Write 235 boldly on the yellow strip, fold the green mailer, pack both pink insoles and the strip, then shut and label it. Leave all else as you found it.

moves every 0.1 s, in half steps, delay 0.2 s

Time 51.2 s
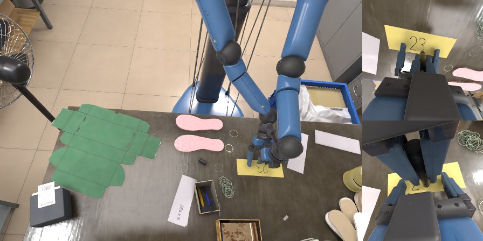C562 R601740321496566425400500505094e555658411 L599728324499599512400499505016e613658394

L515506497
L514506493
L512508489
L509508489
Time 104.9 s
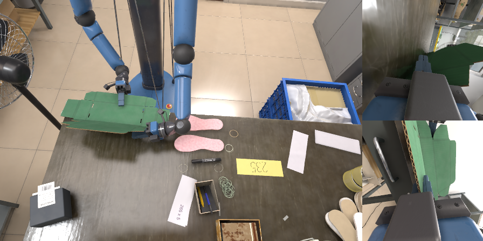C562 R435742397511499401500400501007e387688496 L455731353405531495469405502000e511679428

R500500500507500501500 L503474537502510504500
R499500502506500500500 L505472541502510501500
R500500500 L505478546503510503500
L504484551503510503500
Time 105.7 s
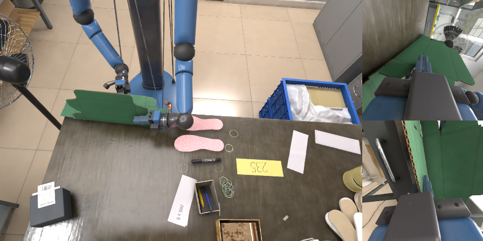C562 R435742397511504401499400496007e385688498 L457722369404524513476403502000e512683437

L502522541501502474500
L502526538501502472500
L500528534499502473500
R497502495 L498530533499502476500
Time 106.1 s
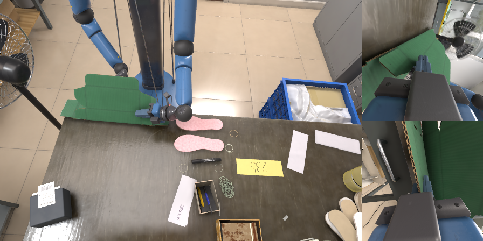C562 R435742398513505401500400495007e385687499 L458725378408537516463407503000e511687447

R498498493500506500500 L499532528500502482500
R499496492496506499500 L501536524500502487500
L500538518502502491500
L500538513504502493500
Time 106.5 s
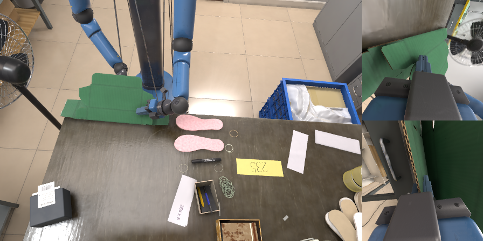C562 R435743398514506401501400494007e384687499 L458730383416552515448415505000e510689454

R499498489497508500500 L500538513
L500538513504502493500
R500498487497506500500
hold
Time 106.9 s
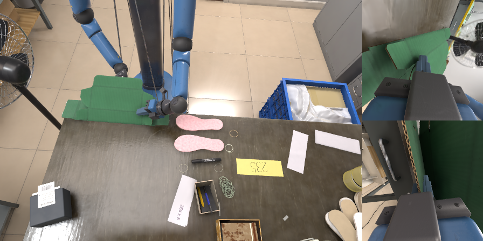C562 R435743399513503401500400497007e385687498 L458733384417554515446416505000e510689454

hold
hold
hold
hold
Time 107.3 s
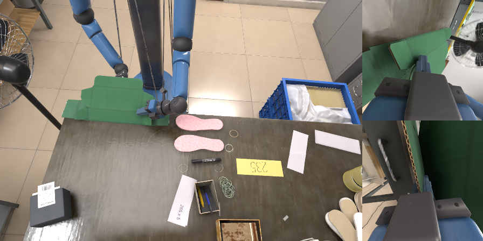C562 R435743399513502401500400498007e385688498 L458733384417554515446416505000e510689453

hold
hold
hold
hold
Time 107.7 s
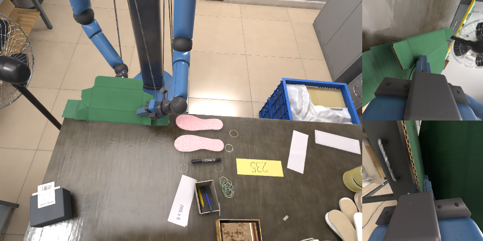C562 R435743399513502401500400498007e385688498 L458733384418554515446416505000e510689453

hold
hold
hold
hold
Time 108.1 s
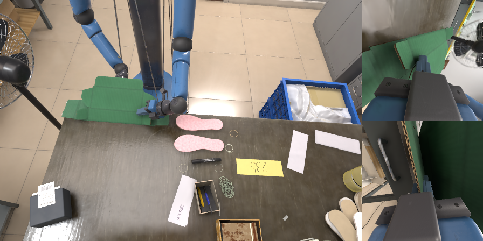C562 R435743399513502401500400498007e385688498 L458734384418555515445416505000e510689454

hold
hold
R500498487500506500513 L501510511501500498500
L501496514502500501500
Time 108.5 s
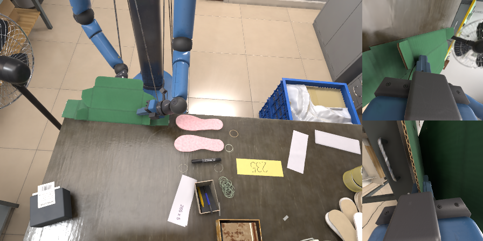C562 R435743399513502401500400498007e385688498 L458734384418555516445417505000e510689454

L501492514502502501500
R499494489 L499494510502502501500
L498498509
R496500499
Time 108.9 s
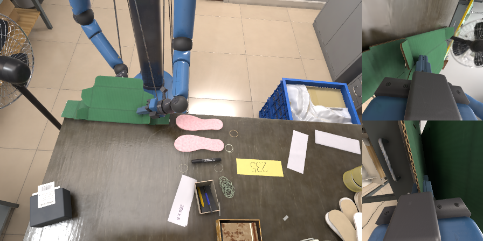C562 R435743398513503401500400497008e385688498 L459732385417553515447416504000e510689456

R487502512
R475502526500500500500
R462500539499498502500
R457500545497496500500
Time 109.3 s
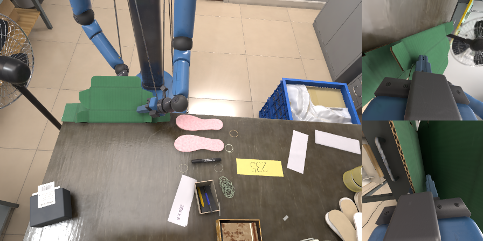C562 R434742398511502401500400498020e385688498 L458731386417553516447415504000e510689456

R463500540
R475500529
R487500515
hold
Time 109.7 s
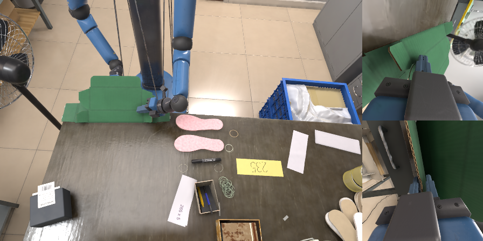C562 R425742407513501401500400499020e379684505 L458731386417553516447415504000e510689456

hold
hold
hold
R500500500500500500480
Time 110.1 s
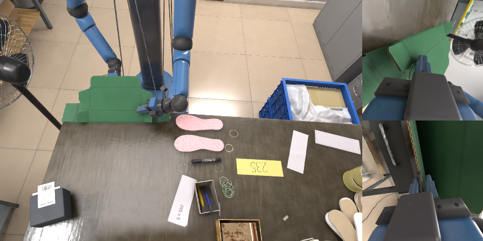C562 R424742409513501401500400499020e377684506 L458731386417553516447415504000e510689456

hold
hold
hold
hold
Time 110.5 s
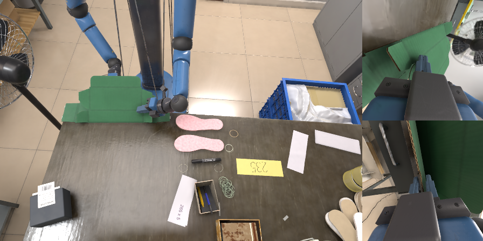C562 R424742409513501401500400499013e377684506 L458731386417553516447415504000e510689456

hold
hold
hold
R500500497 L502500510500488500500
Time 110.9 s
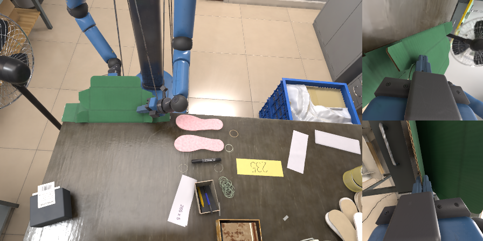C562 R424742409513501401500400499007e377684506 L458731386417553516447415504000e510689456

L505494515500480500500
R500498497 L510480501501486508500
L512466476500494518500
L515464458499498528500
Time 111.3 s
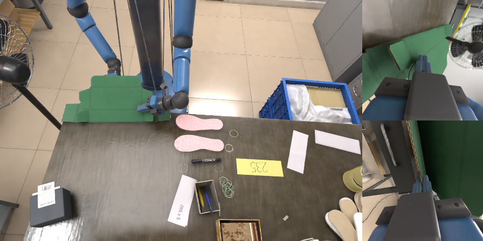C562 R424743409514501401500400499007e378683506 L459731388416553509447415500000e511690462

L514468449498500533500
R497500497507502501500 L510480445499500523500
R498498499516502500500 L506492447499500510500
R497494500528502501500 L503502450500500503500
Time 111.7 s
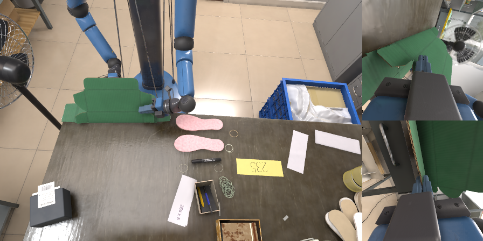C562 R424742409513501401500400499007e378684506 L462723380407536507464407499000e512689455

R497492500537500503500 L501508456
R500494500533500502500 L500508469
R501496498524500499500 L501506483
R501500498520500501500 L501504490
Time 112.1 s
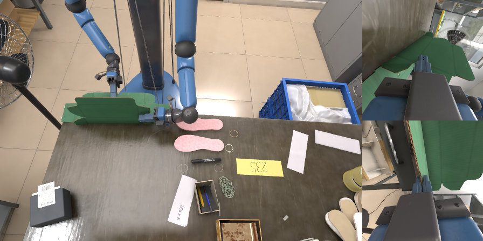C562 R424741408512520403501402480007e374680512 L463723369405531507469405499000e513685442

R500498500518500500500 L501504490500500500500
R498500499518500500500 L499504492
R498500499520500501500 L501504490
R500500497520500501500 L504506493500500497500
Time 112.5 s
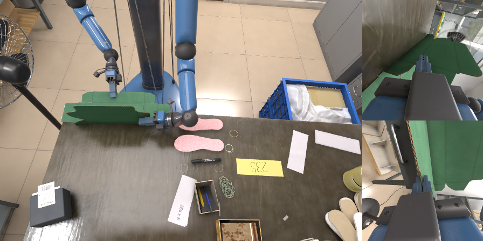C562 R424740408512534407501406466007e375679517 L463724366405531507469405499000e513684438

R501502496521500500500 L507508495501502493500
R501502493521502500500 L508508496501502493500
R502500494520502501500 L508508496499502492500
R503500497520502501500 L508508496499502492500
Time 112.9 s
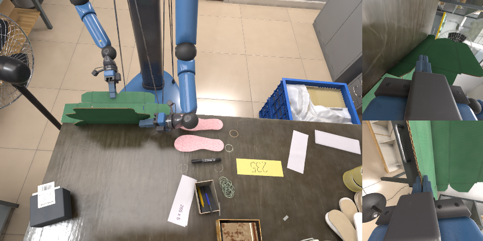C562 R424739407512546412501411454007e378678520 L464726364406533508466406499000e513683436

R504502495523502501500 L510510495501502490500
R503500487533502502500 L519518490503502484500
R506498481544502501500 L527526486502504476500
R511498475550504500500 L532532480501506472500
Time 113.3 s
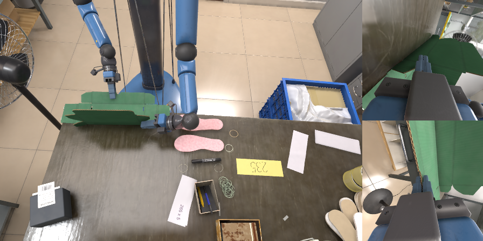C562 R424738406511557419501418443007e382679520 L465728364409539509460408499000e514682435

R513498472552504500500 L534534476502508470500
R512498471555504500500 L530530473502506473500
R510498469557504498500 L526524472501506477500
R507498470557504498500 L519514474500506484500
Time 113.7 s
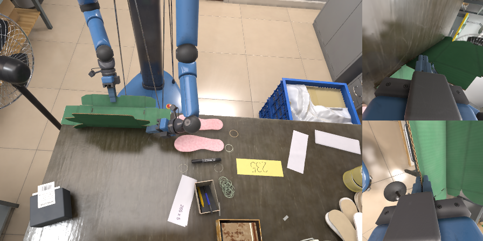C562 R426737401510580441499441419007e392686510 L472734360419556514443418500000e514679428

R506498471557502498500 L509504477
R505500475557502498500 L503502481500502497500
R504502477554504498500 L500500484
R501502483543504499500 L502500488500502500500
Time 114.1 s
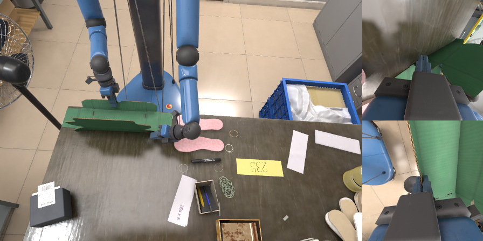C562 R428736394510597477497477403007e402691484 L476737354426565517434425502000e515673419

R499504492530502499500
R497504497517502501500 L500500497
hold
R499504502 L499498502
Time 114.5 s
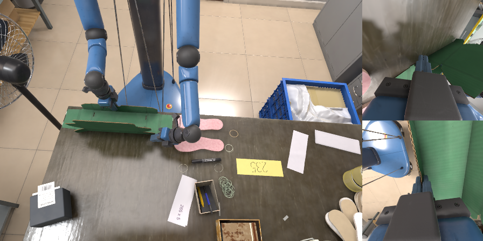C562 R429736391512599507496508400007e406690464 L477738352426565518434425503000e515670416

hold
hold
L498502506497496500500
L494500516496492499500
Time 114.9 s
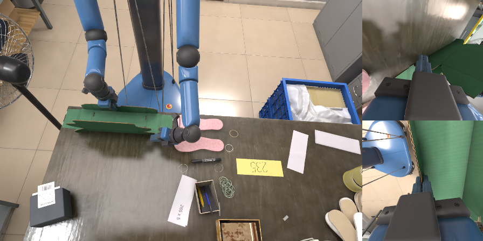C562 R429736391512599509496510401007e407689462 L477738352426565518434425503000e515670416

L496498533494490500500
R499504502502500501500 L500498547490488502500
L498498548485482503500
L492498540480478502500
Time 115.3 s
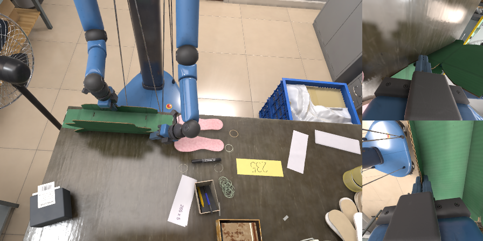C562 R429736391512599510496510401007e407689462 L476737355426566512434425502000e514677425

L488498532480478499500
L485498527480478496500
L480498520481480492500
L476496516482480487500
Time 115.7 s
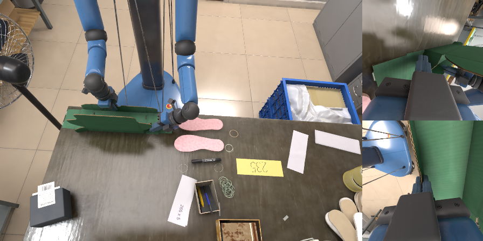C562 R429736391512599510497510401007e407689462 L475737364426566492433426502000e513687448

L470492511484484481500
L462490504488490477500
L456492494489494475500
L453498484488494477500
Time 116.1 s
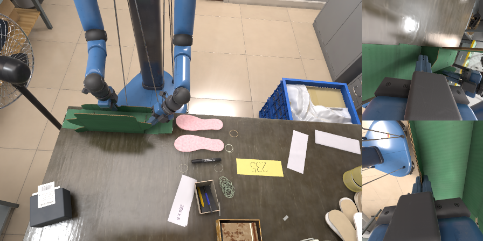C562 R429736391512599510497510401007e407689462 L470736368436571472425433502000e510691464

L458502478486492486500
L468506476484490494500
L481506482488494498500
hold
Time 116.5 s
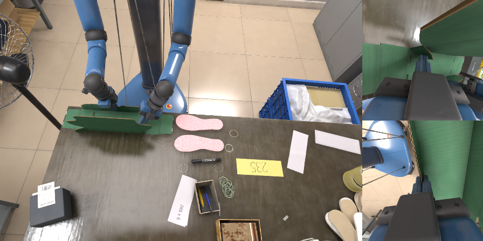C562 R429736391512599510496510401007e407689462 L460735365450578462416446503000e509691465

L500500497
hold
hold
hold
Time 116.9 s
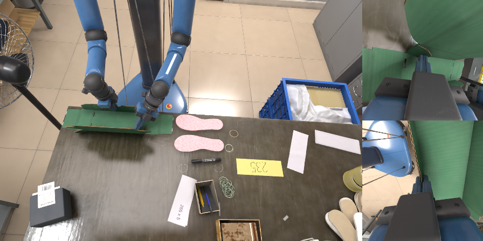C562 R429736391512599510496510401007e407689462 L458736363451576457415447503000e508691465

hold
L500502497
hold
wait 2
L515494516509504502500
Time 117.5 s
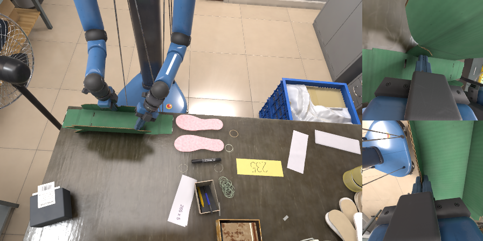C562 R429736391512599510496510401007e407689462 L458736363451576457415447503000e508691465

L537492531519510506500
L557500538520514517500
L568508540516512527500
L577512552517512523500
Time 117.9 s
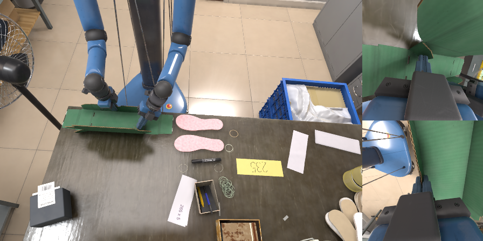C562 R429736391512599510496510401007e407689462 L462735366449578464416446502000e509691465

L578514566518514513500
L570512578510510506500
L553506582504504501500
L506504576503502500500
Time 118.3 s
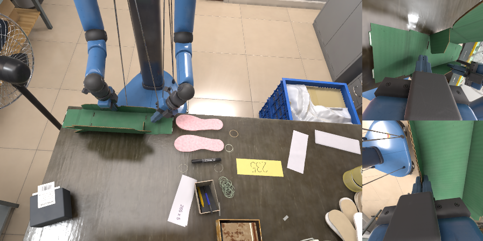C562 R429736391512599510496510401007e407689462 L478737378434572479426433502000e511691469

L462506557
L457506508496496499500
L460510463494494500500
L457508442500500497500
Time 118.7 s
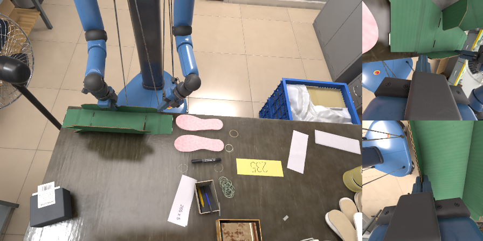C562 R428736391512599510496510401007e407689462 L482738393433572481426432502000e510691483

L450504444506508492500
L464492459513512482500
L470486477519516474500
L469486487524518475500
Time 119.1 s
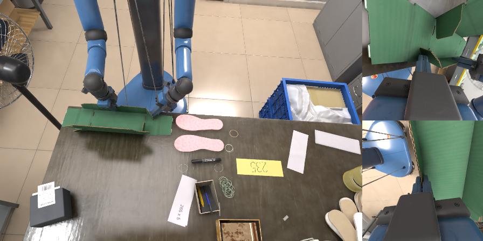C562 R429736390512599509495510401007e407689463 L474739384436575481424435502000e511691475

L467490493527518481500
L461494503530520489500
L457498513534520497500
L465500520530518499500
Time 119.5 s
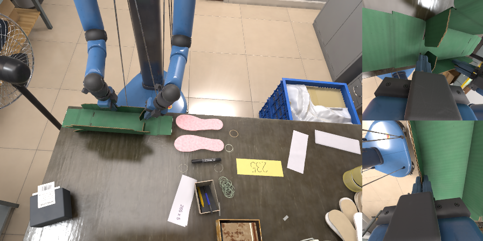C562 R429736390512599509495510401007e407689463 L467737380450586502414450502000e508690458

L475498523524514499500
L487498518513508500500
L496500507504502501500
R498504499
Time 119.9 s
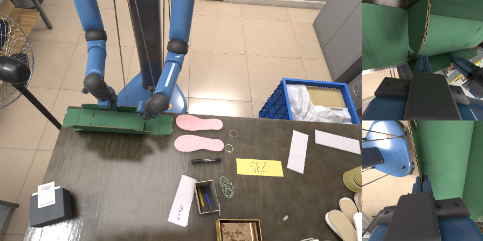C562 R429736391512599510496510401007e407689462 L459737384454584528413451503000e504686446

hold
L503500500
L512502492490494499500
L523502483479486500500
L538502480467478501500
